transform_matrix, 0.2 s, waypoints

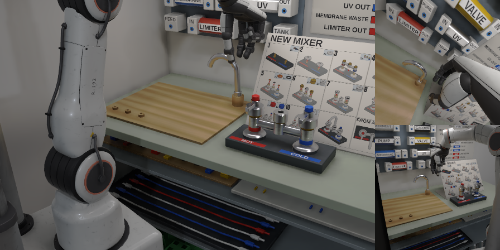R 680 116 212, -1 0 -100, 99 13 -1, 40, tips 22 34 177, 34 96 178, 8 97 178, -14 57 94, -30 55 84. Base. Camera -274 -738 587, 59 68 -43, 74 -67 -4
matrix: -0.130 0.991 -0.010 0.680 0.991 0.130 0.001 0.116 0.002 -0.010 -1.000 0.212; gripper: 0.040; thumb: 0.022 0.034 0.177; index: 0.034 0.096 0.178; middle: 0.008 0.097 0.178; ring: -0.014 0.057 0.094; little: -0.030 0.055 0.084
base: 0.000 0.000 0.000

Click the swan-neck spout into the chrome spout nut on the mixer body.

matrix: 0.018 1.000 0.000 0.708 1.000 -0.018 -0.004 0.141 -0.004 0.000 -1.000 0.211; gripper: 0.036; thumb: 0.022 0.036 0.177; index: 0.034 0.094 0.178; middle: 0.009 0.095 0.178; ring: -0.015 0.057 0.094; little: -0.030 0.056 0.084
